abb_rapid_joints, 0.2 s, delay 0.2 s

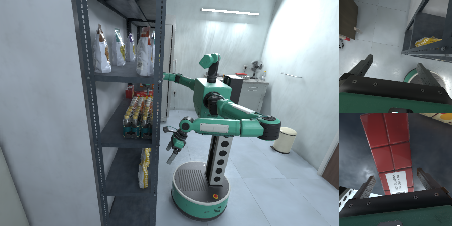R joints 88 68 -79 88 89 -99 -7, 594 -509 1002, 0 0 -100, 46 -89 1, 105. L joints 76 109 -82 129 -98 62 -158, 397 531 949, 39 0 -92, -1 -100 -1, 110. Torso joints 595. Base. Camera 474 1302 1518, -8 -92 -38, -100 6 6
T_ROB_R: MoveAbsJ [88.4,67.7,-79.3,87.6,88.6,-98.9,-7.5], vmax, fine, tool0;
T_ROB_R: g_MoveTo 105.0;
T_ROB_L: MoveAbsJ [75.8,109.4,-81.5,128.6,-98.2,61.6,-158.3], vmax, fine, tool0;
T_ROB_L: g_MoveTo 110.0;
Set_torso [594.6];
Set_base [0.0,0.0,0.0];

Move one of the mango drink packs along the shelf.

T_ROB_R: MoveAbsJ [87.4,67.8,-79.5,87.9,88.2,-97.7,-7.4], vmax, fine, tool0;
Set_base [0.1,0.0,0.0];
